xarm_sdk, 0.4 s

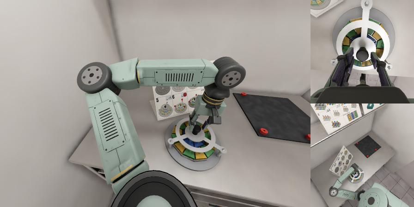R 499 -195 130, -1 3 -100, -13 -99 -3, 46. Base. Camera 239 -2 509, 73 -2 -68, -2 -100 0
arm.set_servo_cartesian([498.6, -194.8, 129.5, -178.3, 1.0, -7.4])
arm.set_gripper_position(325)
base.move(0.0, 0.0, 0.0)

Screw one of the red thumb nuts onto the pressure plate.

arm.set_servo_cartesian([497.6, -194.7, 149.1, -178.2, 1.0, -7.4])
base.move(-0.1, 0.1, 0.0)
